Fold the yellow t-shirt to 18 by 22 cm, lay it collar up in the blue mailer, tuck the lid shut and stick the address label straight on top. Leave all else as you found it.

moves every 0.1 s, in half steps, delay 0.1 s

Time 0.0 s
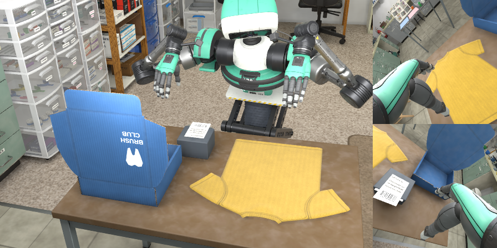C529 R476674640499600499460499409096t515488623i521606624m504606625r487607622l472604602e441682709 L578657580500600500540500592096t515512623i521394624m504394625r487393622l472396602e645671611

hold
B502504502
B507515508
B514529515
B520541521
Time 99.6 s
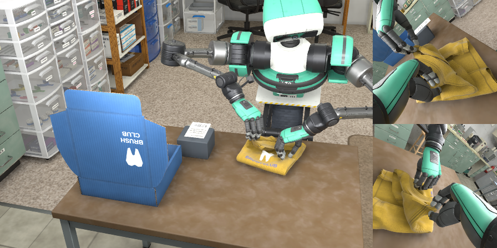C529 R549701592507599491562489423011t515535624i521561625m504561625r488556622l472558609e477651679 L579718584490599503595511472008t515465624i521442625m504442625r487441622l472439609e680686608

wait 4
L501500502
R500498503 L500494500
R501498504 L502482496501498502500
R504498507501498502500 L502472490501496504500
R504498510503496500500 L504470489
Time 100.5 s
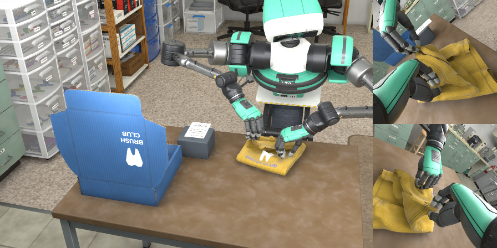C529 R549701593506599492562489423011t515535624i521561625m504561625r488556622l472558609e477651680 L580715583489599503596511473008t515465624i521442625m504442625r487441622l472439609e680686608

R505498515500494500500 L503474492500498503500
R505498515500494500500 L502480493501496502500
R504500517500492500500 L502484493503496503500
R507500520500490500500 L502488490501496504500
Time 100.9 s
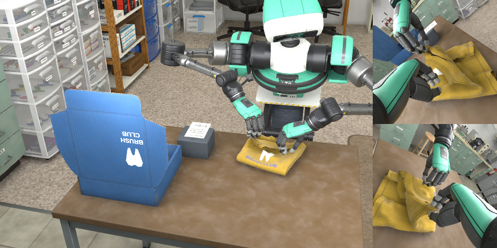C529 R550700596507599492566490425011t515535624i521561625m504561625r488556622l472558609e476651681 L580711581487599503596513476008t515465624i521442625m504442625r487441622l472439609e681685607

R509502526497486500500 L503492492500496503500
R511500531494482500500 L503494492500496503500
R509502535494478500500 L502494493500494503500
R510502536493476501500 L502494493501494502500
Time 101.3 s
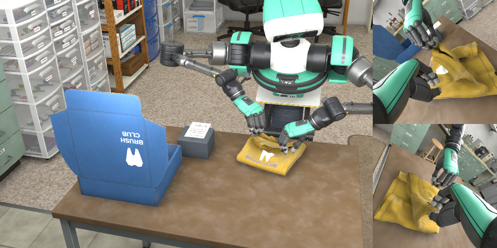C529 R552701601508599490574488433011t515535624i521561625m504561625r488556622l472558609e475653684 L581709579484599503596516478008t515465624i521442625m504442625r487441622l472439609e681684608

R510504536493478501500 L502496493501496502500
R512504535492480499500 L502496496501496502500
R510506533494480500500 L502498496500494503500
R509506532494482500500 L502498496498494501500
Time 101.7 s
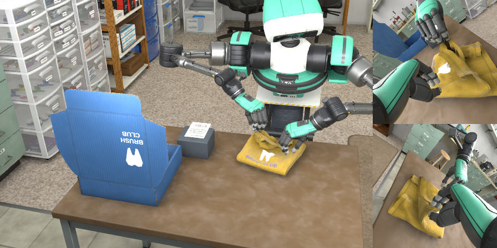C529 R555702608509599486583485447011t515535624i521561625m504561625r488556622l472558609e474656689 L581708578483598504597517482008t515465624i521442625m504442625r487441622l472439609e682684608

R511510531493484501500 L500500497500496500500
R509514529493486501500 L500500497500496500500
R509516529494486502500e497502515 L500500497500496500500
R509518529494486502500 L503498497500496500500
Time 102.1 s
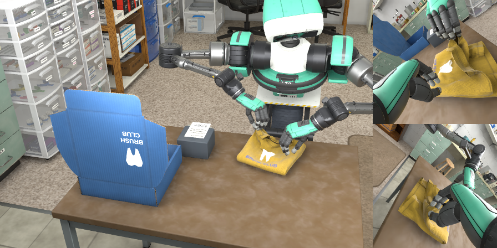C529 R557704615510598482589483457011t515535624i521561625m504561625r488556622l472558609e473658693 L581708577483598503597518486008t515465624i521442625m504442625r487441622l472439609e683684608

R511520528493486501500 L502498499500494500500
R508522528493486501500 L502498499
R506518522494490502500 L500500500500496500500
R504510510
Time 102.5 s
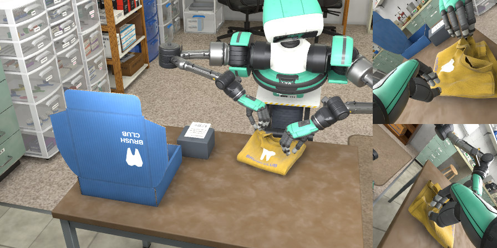C529 R558709620511597479593482468011t515535624i521561625m504561625r488556622l472558609e472660696 L581708577483598502598518489008t515465624i521442625m504442625r487441622l472439609e684684609

R503502503
hold
hold
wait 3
R500502506504496499500
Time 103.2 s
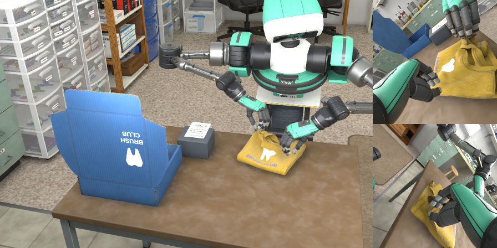C529 R559709621511597478593483468011t515535624i521561625m504561625r488556622l472558609e472660697 L581708577482598502598518490008t515465624i521442625m504442625r487441622l472439609e684684609

R501506510511492498500
R503510513516490497500
R503512516517488498500
R503512516517486498500
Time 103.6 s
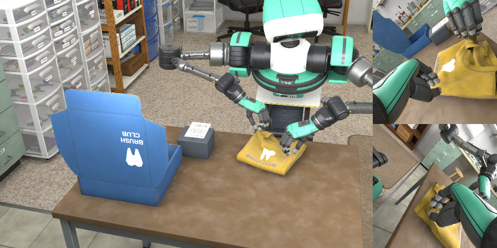C529 R559711623513598487595484472011t515535624i521561625m504561625r488556622l472558609e472660695 L581708577482598502598518490008t515465624i521442625m504442625r487441622l472439609e684684609

R503510516517488498500
R502510514517490498500
R502508511514490498500
R501506507t500495501i500503501m500503501r500508500l500508500
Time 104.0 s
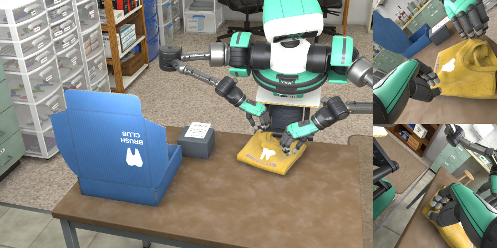C529 R559713627514599500597486478011t515535624i521561625m504561625r488556622l472558609e473661691 L581708577482598502598518490008t515465624i521442625m504442625r487441622l472439609e684684609

Rt500494501
R500498500m500503500r500507500l500507500
hold
hold
